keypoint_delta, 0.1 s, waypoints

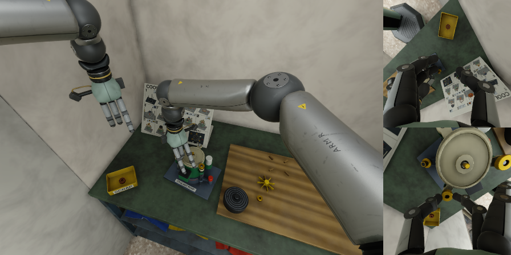R -62 589 433, -1 100 -1, 54 0 -84, 19, tips 0 -19 145, 23 99 133, 0 18 148, -23 99 132. L -259 394 445, 0 100 0, -51 0 86, 35, tips 0 27 145, 23 -26 146, 0 -26 146, -23 -103 129. Base. Head -1 45. Camera 1619, 0 71 70, 100 0 0

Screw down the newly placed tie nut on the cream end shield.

R500502500515500490487500509t500501500i500503497m500496499r500504496 L500500500t500500500i500500500m500500500r500500500 B500500500
